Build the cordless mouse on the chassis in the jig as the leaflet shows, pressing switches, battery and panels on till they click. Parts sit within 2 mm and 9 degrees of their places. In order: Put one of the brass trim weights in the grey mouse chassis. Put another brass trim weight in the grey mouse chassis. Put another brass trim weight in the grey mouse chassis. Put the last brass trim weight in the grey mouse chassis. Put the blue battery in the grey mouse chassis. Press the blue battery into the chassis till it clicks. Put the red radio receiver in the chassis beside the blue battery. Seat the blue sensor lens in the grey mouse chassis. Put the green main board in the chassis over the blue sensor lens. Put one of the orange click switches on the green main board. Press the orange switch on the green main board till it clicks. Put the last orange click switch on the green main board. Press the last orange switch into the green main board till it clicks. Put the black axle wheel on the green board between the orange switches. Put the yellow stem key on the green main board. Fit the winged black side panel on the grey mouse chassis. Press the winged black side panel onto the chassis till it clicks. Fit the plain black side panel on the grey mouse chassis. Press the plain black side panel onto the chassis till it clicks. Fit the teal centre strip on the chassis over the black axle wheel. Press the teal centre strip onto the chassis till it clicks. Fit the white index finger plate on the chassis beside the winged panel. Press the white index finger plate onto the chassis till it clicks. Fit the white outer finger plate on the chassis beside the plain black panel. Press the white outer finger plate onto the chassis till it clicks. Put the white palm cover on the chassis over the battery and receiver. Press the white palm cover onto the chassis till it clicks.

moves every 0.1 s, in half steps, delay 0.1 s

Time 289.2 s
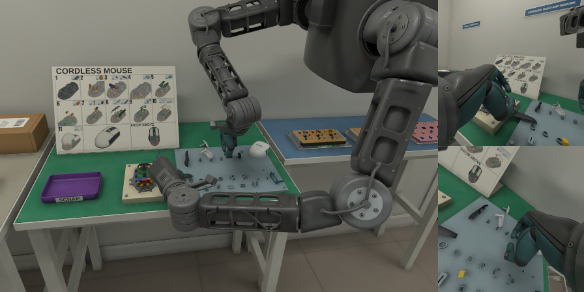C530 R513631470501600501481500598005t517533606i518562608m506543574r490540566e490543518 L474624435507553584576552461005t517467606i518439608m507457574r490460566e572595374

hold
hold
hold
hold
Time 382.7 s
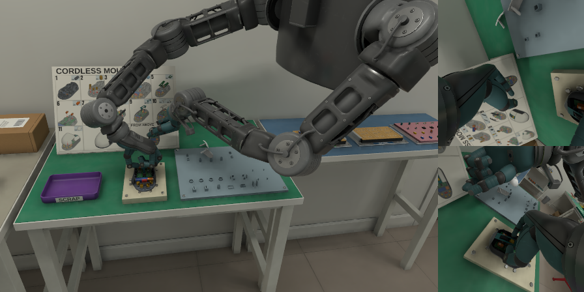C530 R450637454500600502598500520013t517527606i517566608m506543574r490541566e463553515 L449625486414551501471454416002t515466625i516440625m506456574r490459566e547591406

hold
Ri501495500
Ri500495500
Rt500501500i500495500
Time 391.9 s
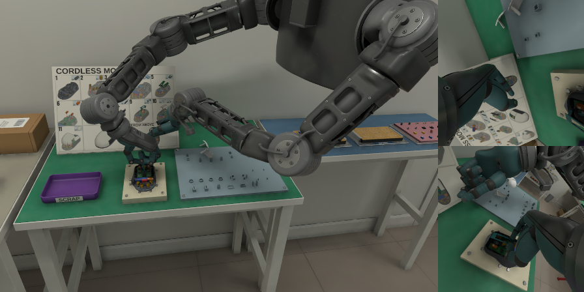C530 R450632451494600506598504521003t517533606i518559608m507543571r490541563e462550514 L449625486414551502471454416002t515466625i516440625m506456574r490459566e547590406

R500504500
R500506500
R500510500
R500510500
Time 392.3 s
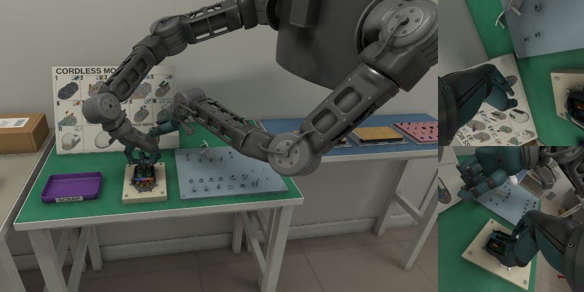C530 R450633452493600506598506521003t517533606i518559608m507543571r490541563e462550515 L449625486414551501471454416002t515466625i516440625m506456574r490459566e547590406

R500510500
R500510500
R500510500
R500510500
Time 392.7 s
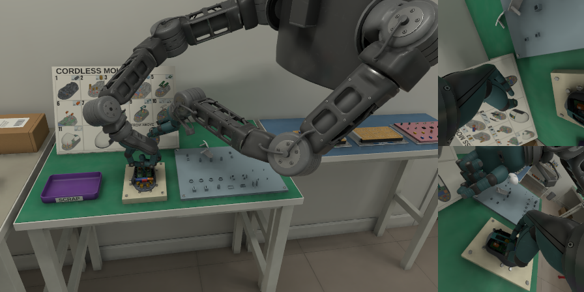C530 R450635452493600506598506521003t517533606i518559608m507543571r490541563e463551514 L449625486414551501471454416002t515466625i516440625m506456574r490459566e547590406

hold
hold
R500500500
hold
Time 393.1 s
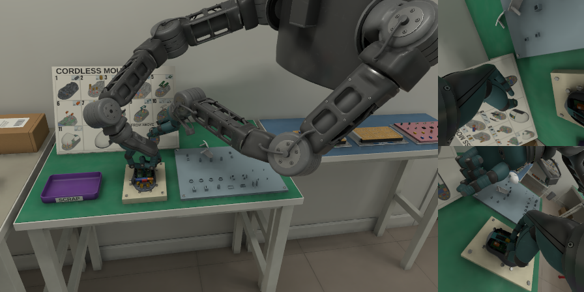C530 R450636451493600506598506521003t517533606i518559608m507543571r490541563e463552514 L449625486414551501471454416002t515466625i516440625m506456574r490459566e547590406

hold
hold
hold
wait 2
Ri500499500
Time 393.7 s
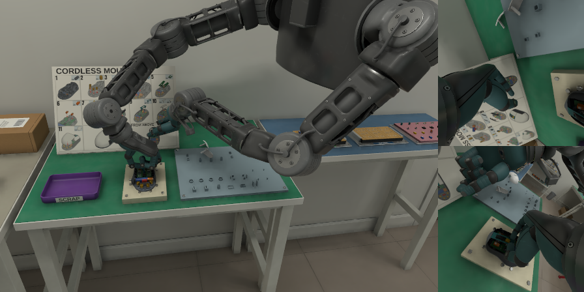C530 R450636451493600506598506521003t517533606i518559608m507543571r490541563e463552514 L449625486414551501471454416002t515466625i516440625m506456574r490459566e547590406

Ri500499500
Rt500498500i500502500
Rt500497500i500503500
Rt500497500
Rt500499500i499503500m500500501r500500501
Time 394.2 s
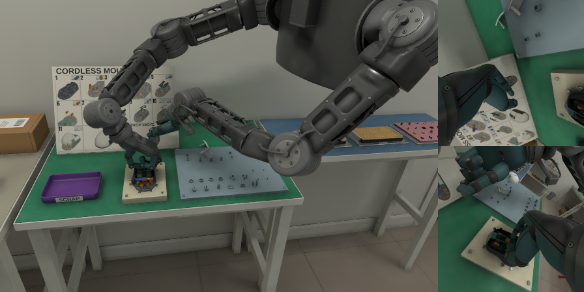C530 R450636452493600506598506521005t517531606i518560608m507543571r490541563e463552514 L449625486414551501471454416002t515466625i516440625m506456574r490459566e547590406

R500496500m500500502r500500502
R502490501m500500503r500500503
R500484500
R500486500
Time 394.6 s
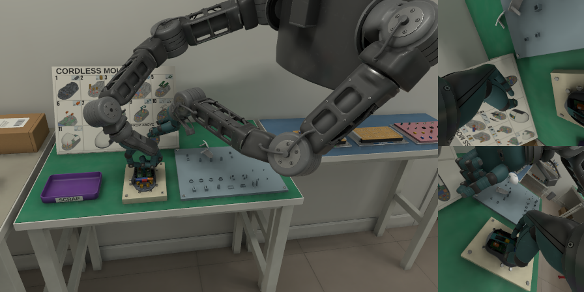C530 R451635452493600506598506521008t517530606i518563608m507543573r490541565e463552514 L449625486414551501471454416002t515466625i516440625m506456574r490459566e547590406

R500492500
hold
hold
Rt500497500i500504500 L511480476e494494461
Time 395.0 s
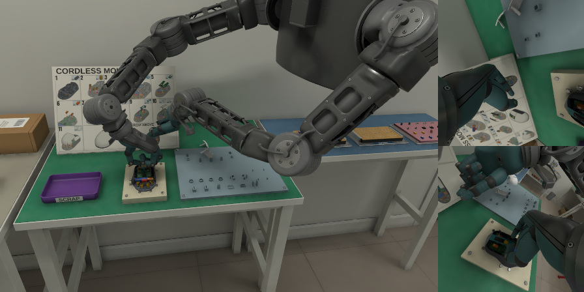C530 R451633452493600506598506521008t517530606i518563608m507543574r490541566e462551515 L449625486414551501471454416002t515466625i516440625m506456574r490459566e547590406

Rt499492502i499508500 L524460451e489482417
L535442423e495478392
R499498497499498502500t499495500 L541434412
R502496501500484504500t500499499 L546428408
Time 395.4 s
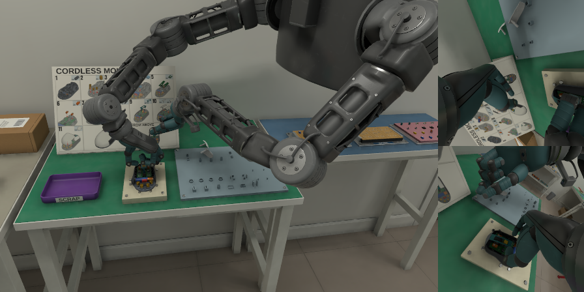C530 R451633451493600506598506521019t517523608i517570608m507543574r490541566e462551515 L454616475414550501472454416002t515466625i516440625m506456574r490459566e546588393

R501492503499466509500 L546424408
R501492503500450512500 L543424406
R498494506500444514500 L541424405
R499494509499440516500e493476500 L544424407
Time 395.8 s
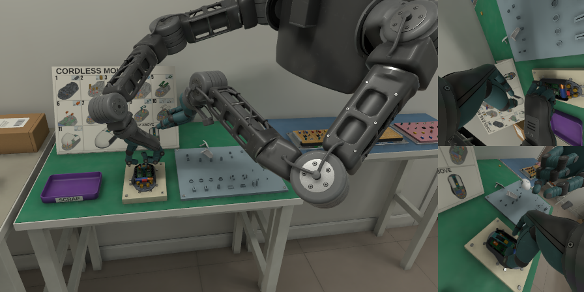C530 R450632452486599502589512544019t517523607i517571608m507543574r490541566e462549514 L464601457414550502471454416002t515466625i516440625m506456574r490459566e552585375

R501496510499438516500e492474502 L546424406
R498496511499438516500 L543424406
R498500511500440514500 L543424406
R498502511499440516500 L544422407e549460434
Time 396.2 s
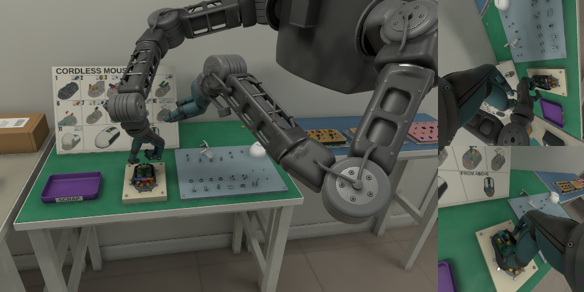C530 R450631454476597492560521577019t517523607i517571608m507543574r490541566e460545515 L473586438413550502471454416002t515466625i516440625m506456574r490459566e560579358

R499508509499438516500 L543424406
R499508509499438516500 L544426407
R497510508500440514500 L542426408
R497510508499440516500 L537438424
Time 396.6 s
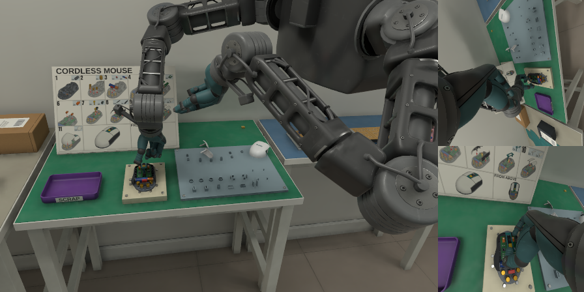C530 R449632455472594482525526593019t517523607i517571608m507543574r490541566e459542518 L481572422413550502471454416002t515466625i516440625m506456574r490459566e570570345

R496510510499442516500e497482517 L525454445
R499512509500456512500 L513476473
R498512506500474507500
R499510502
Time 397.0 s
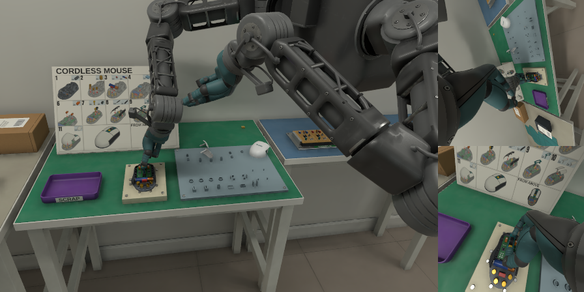C530 R449635456472591469484527595019t517523607i517571608m507543574r490541566e459539521 L487562410413550502471453416002t515466625i516440625m506456574r490459566e579562338

R500504500500498500500
hold
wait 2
R500502500
R500506500
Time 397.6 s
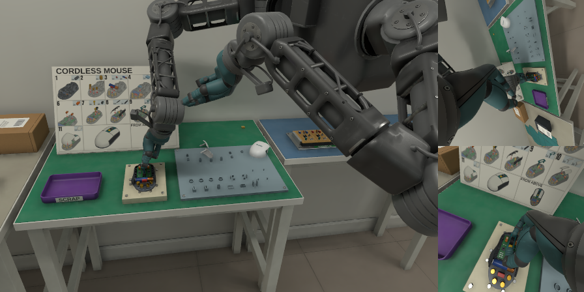C530 R449635456473591469481527594019t517523607i517571608m507543574r490541566e459539521 L487562410413550502472453416002t515466625i516440625m506456574r490459566e579562338

R500510500
R500510500
R500510500
R499514502
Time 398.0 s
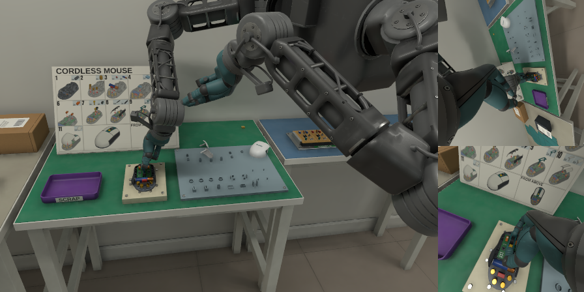C530 R449637456473591469481527594019t517523606i517571607m507543574r490541566e459540521 L487562410413550502472453416002t515466625i516440625m506456574r490459566e579562338

R500518500 L501500498
R500522500
R502524501t499499501
R502526501
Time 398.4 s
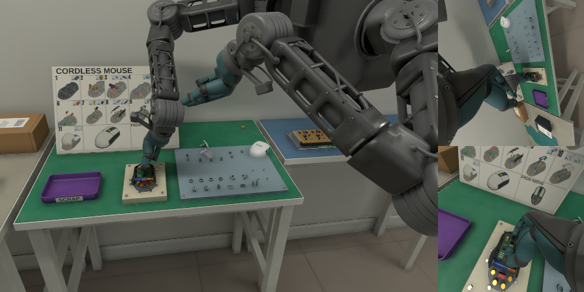C530 R448637456472591468481527594018t518524605i517570606m507543574r490541566e459540521 L487562410413550502472453416002t515466625i516440625m506456574r490459566e579562338

R502530501i499501503
R503500499500500500500t499501502i500500502
Rt499505501i500497501m500500498r500500498
Rt500509499i501493498m500500497r500500497
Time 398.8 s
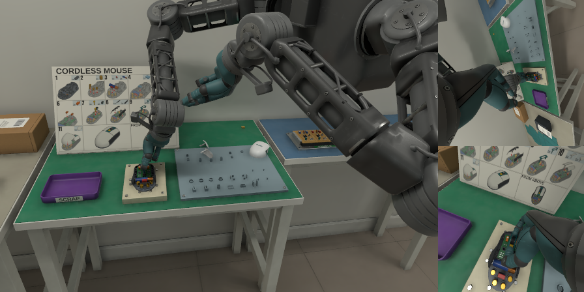C530 R448637456472591468481528594019t518523605i517570606m507543574r490541566e459540521 L486562410413550502472453416002t515466625i516440625m506456574r490459566e579562338

Rt500509498i501492497
R500504500t500504500i501495499m500500497r500500497
Rt500505499m500500497r500500497
Rt500496501i499508504m499500502r500500502
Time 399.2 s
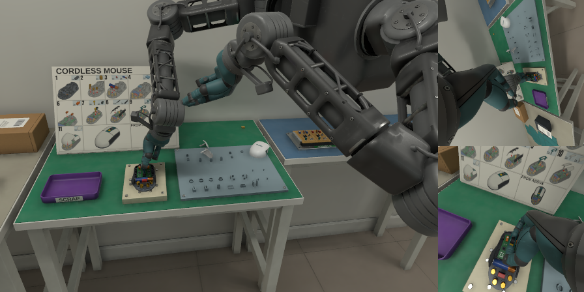C530 R448637456472591468481528594011t517527605i518563604m507543571r490541563e459540521 L487562410413550502472453416002t515466625i516440625m506456574r490459566e579562338

Ri498508505m499500505r500500505
R500496504501500498500t499492502i497513505
R500482504t499493501
R497468508t499495501i499504501
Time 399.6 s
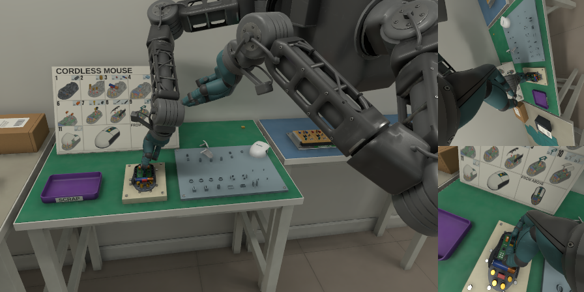C530 R448637456473591468481527594018t517524606i517571608m506543574r490541566e459540521 L487562410413550502472453416002t515466625i516440625m506456574r490459566e579562338

R498462511t500500499i500498499
R498470511t500502500
R500486504
hold
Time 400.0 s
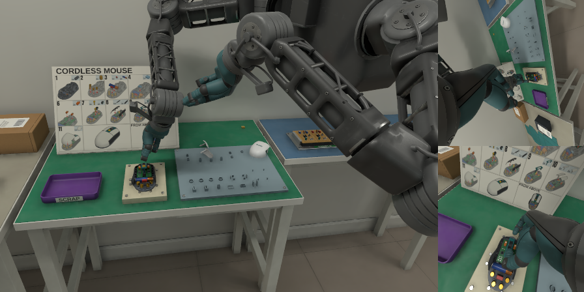C530 R448630458473591468481527594024t516520606i516574608m506543574r490541566e459536525 L487562410413550502472453416002t515466625i516440625m506456574r490459566e579562338

hold
hold
R499498502
R498482506
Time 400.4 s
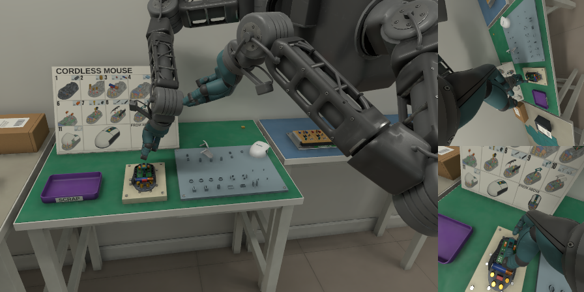C530 R448630458473591468481527594022t516521607i516573608m506543574r490541566e459536525 L487562410413550502472453416002t515466625i516440625m506456574r490459566e579562338

R498462511
R498450515
R496452514
R497470508
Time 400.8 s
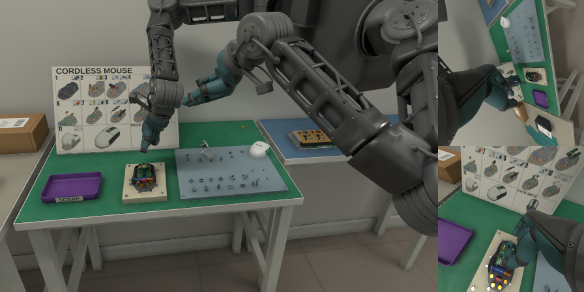C530 R448624460473591468481527594022t516521607i516573608m506543574r490541566e458533528 L487562410413550502472453416002t515466625i516440625m506456574r490459566e579562338

hold
hold
hold
hold
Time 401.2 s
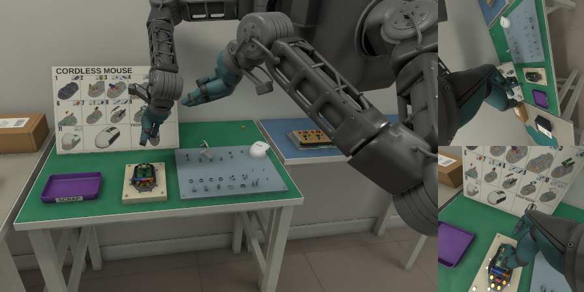C530 R447620461473591468481527594022t516521607i516573608m506543574r490541566e458531531 L487562410413550502472453416002t515466625i516440625m506456574r490459566e579562338

L485500479512490496500
L468500454524476492500
L449500423535464489500
L439498409541458488500
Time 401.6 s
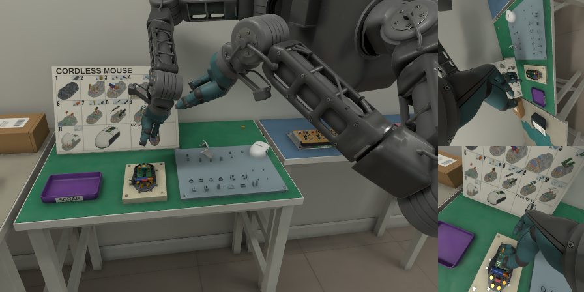C530 R447620461473591468481527594022t516521607i516573608m506543574r490541566e458531530 L484562406415552499477461411002t515466625i516440625m506456574r490459566e581562338

L431496400542454489500
L430496397541452491500
L430498397540450492500
L433498403541448495500
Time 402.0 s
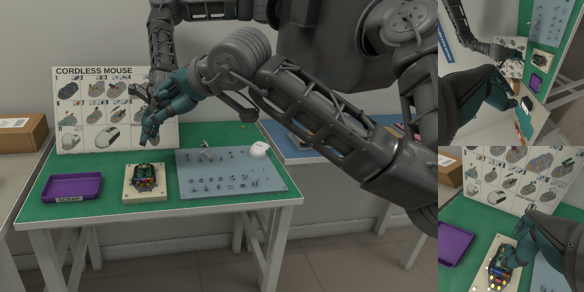C530 R447620461473591468481527594022t516521607i516573608m506543574r490541566e458531530 L469562383422561489508493401002t515466625i516440625m506456574r490459566e583564338

L438498411537446497500
L444498420534448498500
L458498440529456499500
L472498461521466501500
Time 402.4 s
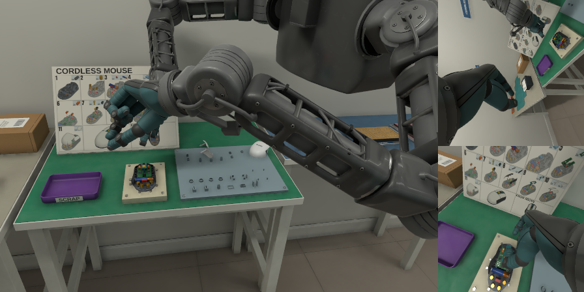C530 R447620461473591468481527594022t516521607i516573608m506543574r490541566e458531530 L458562365429568479543518411002t515466625i516440625m506456574r490459566e581566340

L487500483509482501500
hold
L498500499500498500500
hold
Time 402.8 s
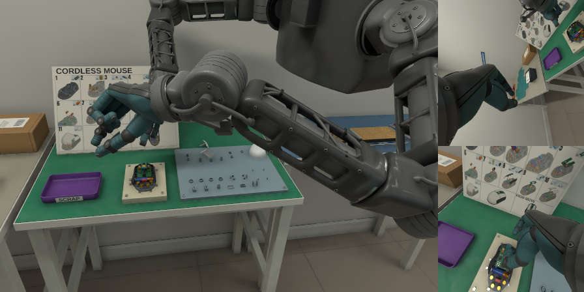C530 R447620461473591468481527594022t516521607i516573608m506543574r490541566e458531530 L455562361432569476552524418002t515466625i516440625m506456574r490459566e580567341

hold
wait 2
R502500497499502502500
R505502492496504502500
R511504483491506504500
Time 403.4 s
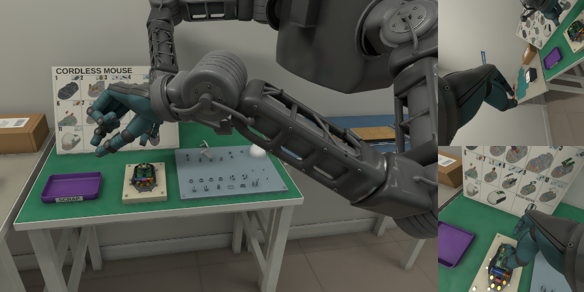C530 R447620461472591468482527594022t516521607i516573608m506543574r490541566e458531530 L455562361432569476553524419002t515466625i516440625m506456574r490459566e580567341

R515506476488510504500
R519506470485514505500e502526489
R525504461480516506500e504532490
R531506458475520506500e505536489
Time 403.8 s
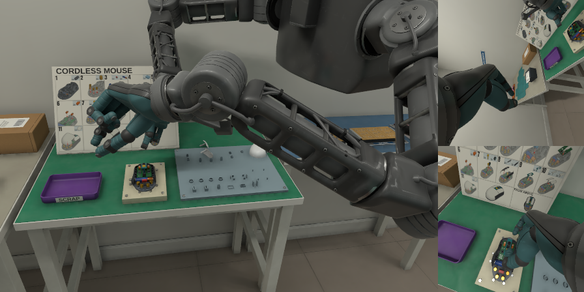C530 R450621457468588464486533593022t516521607i516573608m506543574r490541566e459534528 L455562361432569476553524419002t515466625i516440625m506456574r490459566e580567341

R534506453471524505500e506538487
R538504451469530504500e509546486
R541502446465534504500e511550486 L500498500
R547500445461538501500e513554487
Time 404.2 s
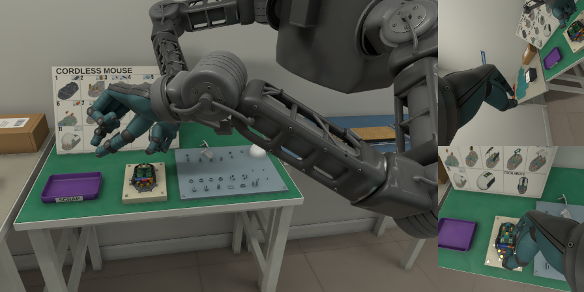C530 R456621447457578454500551586022t516521607i516573608m506543574r490541566e460542526 L455562361432569476553524419002t515466625i516440625m506456574r490459566e580567341

R550498444456542498500e517556485
R553494443454546494500e520560487
R553492443453552492500e526566488
R553488446451558488500e531568489
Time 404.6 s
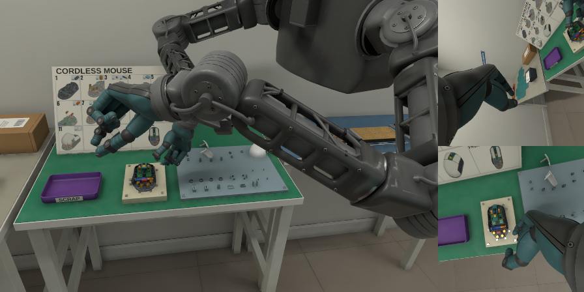C530 R465620435443564448523573564022t516521607i516573608m506543574r490541566e463553523 L455562361432569476553524419002t515466625i516440625m506456574r490459566e580567341

R552486452449562484500e534566491
R549484456448566481500e538566493
R546482461448570477500e544568495
R542480463449572472500e548568495
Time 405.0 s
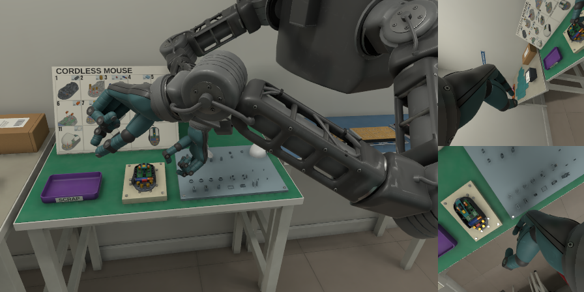C530 R475617425428554456550584520022t516521607i516573608m506543574r490541566e470566521 L455562361432569476553524419002t515466625i516440625m506456574r490459566e580567341

R536480469449574468500e553566498
R530480474450578466500e557564500
R525480480453580463500e560560502
R520482484454580461500e563558505
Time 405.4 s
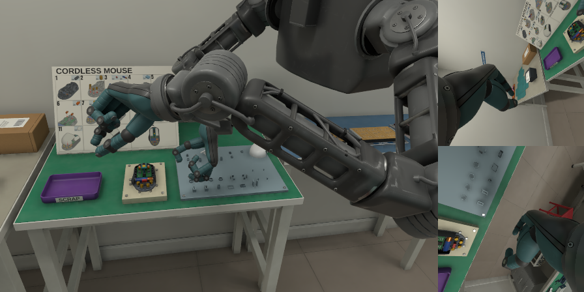C530 R483613419422558478562569462022t516521607i516573608m506543574r490541566e480580520 L455562361432569476553524419002t515466625i516440625m506456574r490459566e580567341

R512484489455580459500e565554506
R505488496457580459500e566550508
R499492502459580460500e567544510
R494494506461578461500
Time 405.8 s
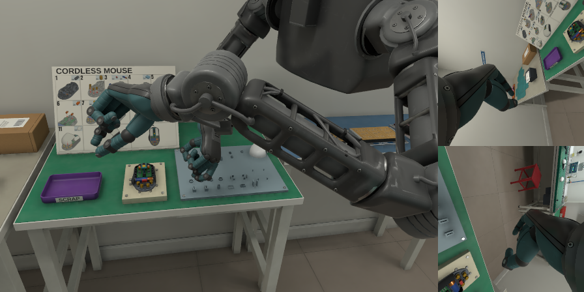C530 R486611417434575499540534415022t516521607i516573608m506543574r490541566e493591521 L455562361432569476553524419002t515466625i516440625m506456574r490459566e580567341

R489498510465574461500
R484502514467572462500
R482504517469568466500
R483506520472564470500
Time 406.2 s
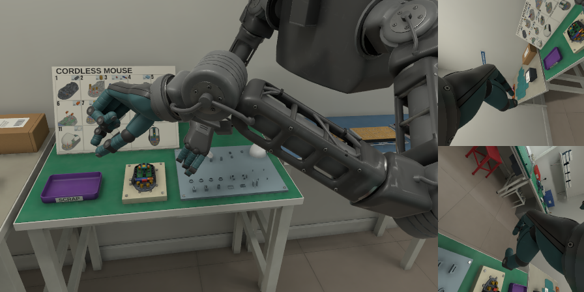C530 R485611419460591507494505400022t516521607i516573608m506543574r490541566e506598523 L455562361432569476553524419002t515466625i516440625m506456574r490459566e580567341

R482506522477560473500
R481508523479554477500
R481510523481548478500
R482510524483542482500e536508511
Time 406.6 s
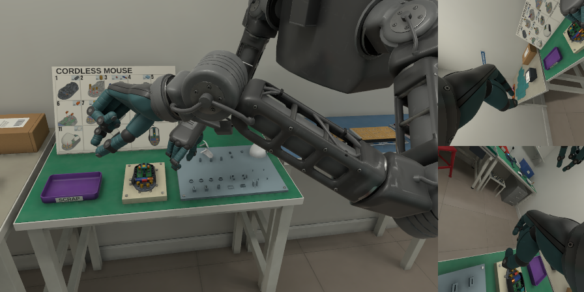C530 R482612423481598503453494412022t516521607i516573608m506543574r490541566e518602525 L455562361432569476553524419002t515466625i516440625m506456574r490459566e580567341

R484510521485538486500e528506508
R487508518490530489500
R491508514494522491500
R494504510496516495500
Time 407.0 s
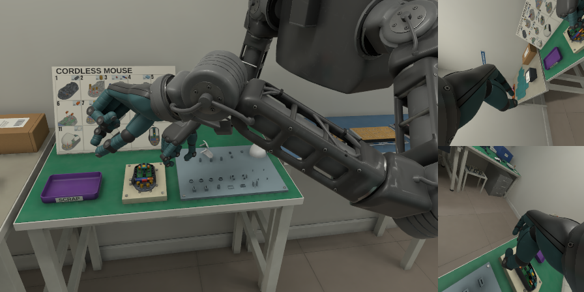C530 R479614427491600497432492427022t516521607i516573608m506543574r490541566e525604526 L455562361432569476553524419002t515466625i516440625m506456574r490459566e580567341

R498502506497508498500
hold
R499500502500500500500
hold
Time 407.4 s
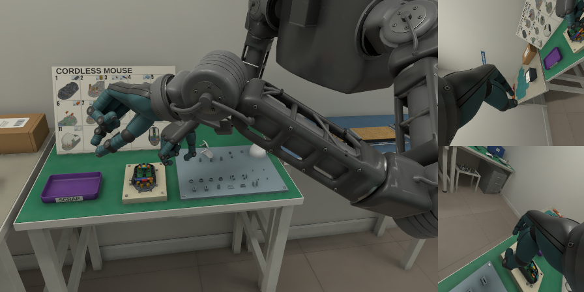C530 R479615429494600494425492434022t516521607i516573608m506543574r490541566e527604527 L455562361432569476553524419002t515466625i516440625m506456574r490459566e580567341

hold
R483494508i500497500 L513506532498502499500t500501500i500499500
R463488517499500502500t500503500 L526514564497506498500
R442482527 L537520592489520488500
R435480532t501504498i501495498m500500499r500500499 L540524601482534477500
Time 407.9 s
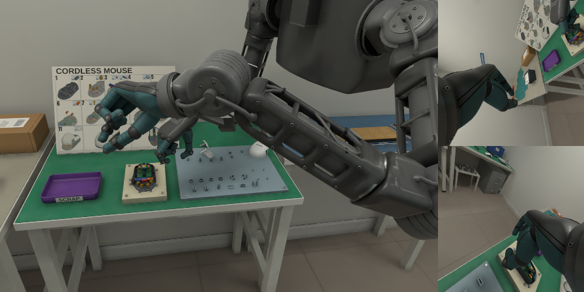C530 R475614430494600494425492434021t516522607i517571608m506543574r490541566e525604527 L458563367432569476552522417003t515466625i516440625m506456574r490459566e581568341

R430478532499500502500t501500500i500499500m501500500r500499500 L540524608478544472500
R428478532t501503499i501496499m500500499r500500499 L541528614478544472500
R431480534t500499501i500502501m500500501r500499500 L545532616480544475500
R429478533499500502500 L545532616483542478500
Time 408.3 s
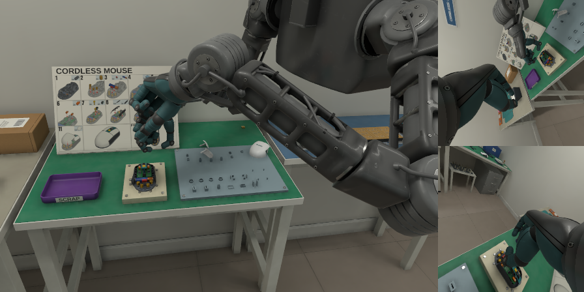C530 R461610437493600494425491434016t517524606i517568607m506543574r490540566e518602530 L466569389439577483530502405004t515467625i516440625m506456574r490459566e574566341

R430478532 L545534616485540479500
R429478533 L543536615486538481500
R430478536499500502500r500501500 L543540615487538483500
R431478534 L543540612489538484500
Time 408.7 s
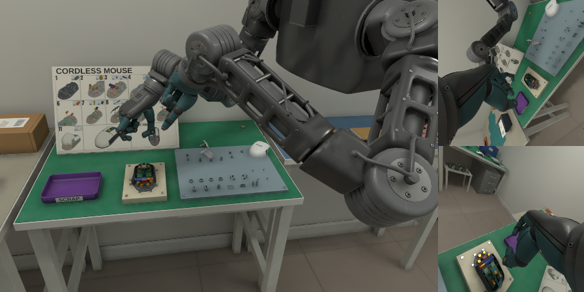C530 R447605443492599493425490434017t517524607i517570608m506543575r490540566e511599532 L475576413447584489502489401004t515467625i516440625m506456574r490459566e563567346

R429478533497500501500 L543542612489540484500
R429478533 L541546611491540485500
R429478533499500502500 L541550611491540485500
R432478533498500503500 L539552610492540486500
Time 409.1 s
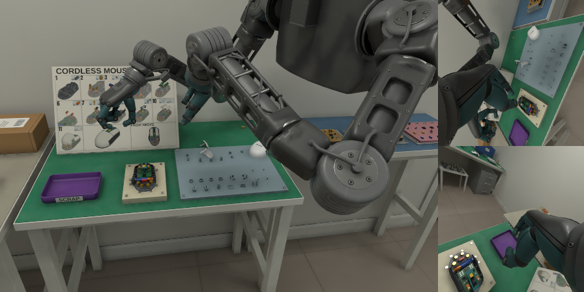C530 R433601450492599492426489434018t517524607i517570608m506543575r490541566e504596534 L484585436455589496473482405004t515467625i516440625m506456574r490459566e551570356

R431478534 L539556607492542486500
R429478533 L537560606494544487500
R429478533499502502500 L536566603494546487500
R433480531498502503500 L534572600494548487500
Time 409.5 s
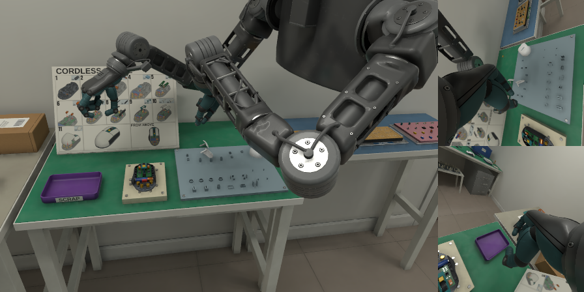C530 R420597456491599491426487434018t517524607i517570608m506543575r490541566e496591535 L491595456462593502449481416004t515467625i516440625m506456574r490459566e541573370

R445484527 L531580593496550488500
R459488519 L525588587498552489500e468502584
R478492512 L519602571499544490500e464482565
L511608554499534494500e472484556
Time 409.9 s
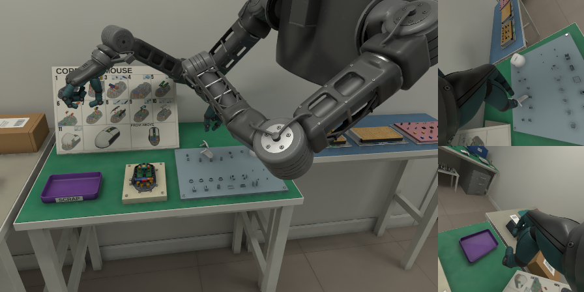C530 R408594462490599490425486435018t517524607i517570608m506543575r490541566e491588535 L498610476473596510422484439004t515467625i516440625m506456574r490459566e534575387

L502596530501518498500e491502540
L502574515e506514525
R501502498 L498542503e506510509
hold
